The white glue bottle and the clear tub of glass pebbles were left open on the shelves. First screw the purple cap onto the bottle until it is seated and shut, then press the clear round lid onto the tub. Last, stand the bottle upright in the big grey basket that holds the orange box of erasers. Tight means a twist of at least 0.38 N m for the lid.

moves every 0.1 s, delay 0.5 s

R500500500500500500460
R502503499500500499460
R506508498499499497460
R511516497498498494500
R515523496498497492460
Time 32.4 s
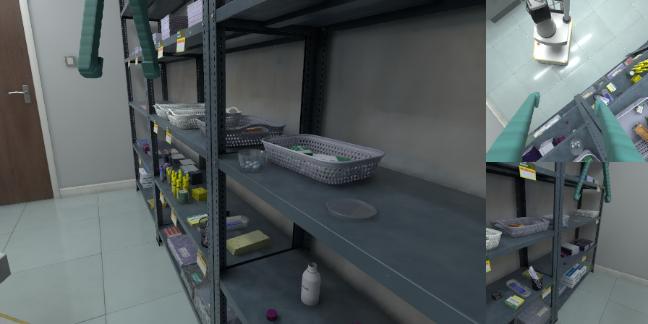C516 R426501439500600500532500595190e300414424

R519530494498496490460
R524536492497495487460
R527540492496494485460
R528542491496494484460
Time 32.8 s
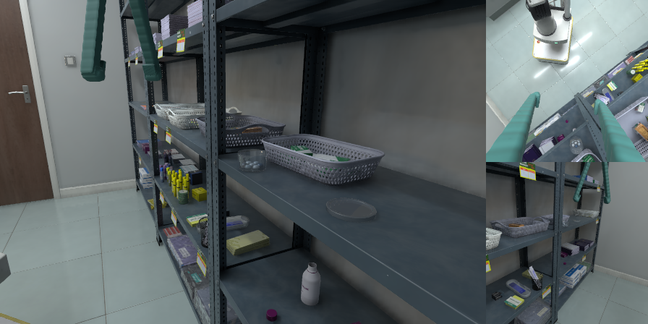C516 R428504439502600499531500595184e299414424

R529545492496494484460
R528544492496494484460
R529543492497494483460
R529544491497493484460
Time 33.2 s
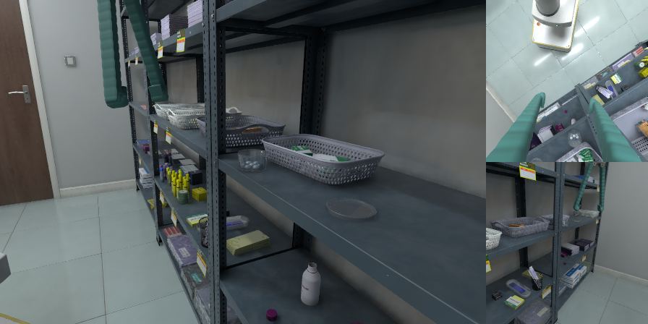C516 R437517436517599496525500597149e293412423

R528543491497493484460
R529544491497493484467
R529543490498492485500
R529545490499491486500
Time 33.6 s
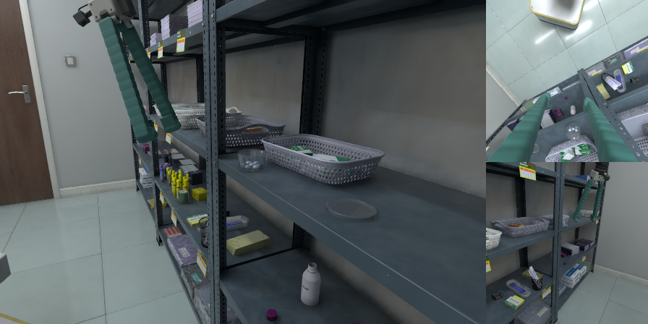C516 R449536432537593493517501599113e286411422

R527543491500491487500
R526540491500491487500
R527539490500491488500
R528541489501490489500
